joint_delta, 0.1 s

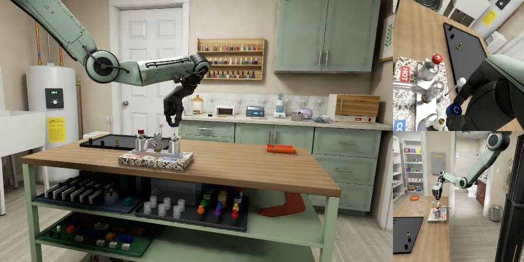R joints 40 35 67 38 -111 -99, 568 -267 999, 1 0 -100, 34 94 0, 8, tips 20 38 148, 21 76 150, 9 54 76, -14 52 67. Torso joints 796. Base. Camera -340 -804 1143, 89 42 -17, 43 -90 2

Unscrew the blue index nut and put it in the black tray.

R467481573515488582492t501517495i503484495m500500500r500500500 B500500500
